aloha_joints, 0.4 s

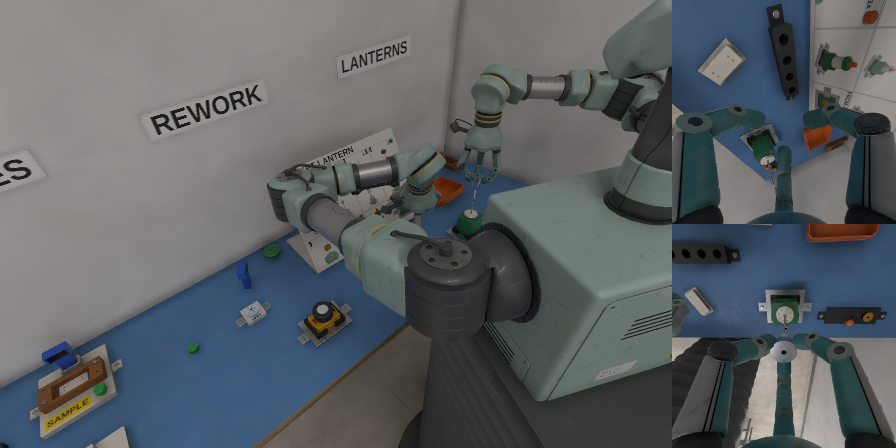R joints 96 31 -88 99 -123 116 -55, 502 -132 206, 0 0 -100, -9 -100 0, 25, tips 0 -20 146, 17 10 147, -19 11 146. L joints 84 29 -89 123 -152 103 103, 480 55 136, 39 -14 -91, 71 67 20, 46, tips 0 31 132, 26 -15 133, -27 -15 132. Torso joints 361. Base. Camera -199 376 717, 77 -12 -63, -23 -97 -10
[1.457, 0.505, -1.546, 2.147, -2.645, 1.792, 1.806, 0.32, 0.000, 0.031, 0.132, 0.026, -0.015, 0.133, -0.027, -0.015, 0.132, 1.671, 0.537, -1.527, 1.728, -2.153, 2.027, -0.958, 0.17, 0.000, -0.020, 0.146, 0.017, 0.010, 0.147, -0.019, 0.011, 0.146, 0.361, 0.000, 0.000, 0.000]

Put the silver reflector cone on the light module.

[1.458, 0.505, -1.546, 2.148, -2.645, 1.792, 1.806, 0.32, 0.000, 0.031, 0.132, 0.027, -0.015, 0.133, -0.027, -0.015, 0.132, 1.660, 0.539, -1.528, 1.731, -2.158, 2.017, -0.953, 0.07, 0.000, -0.012, 0.143, 0.005, 0.001, 0.140, -0.009, 0.006, 0.142, 0.362, 0.000, 0.000, 0.000]
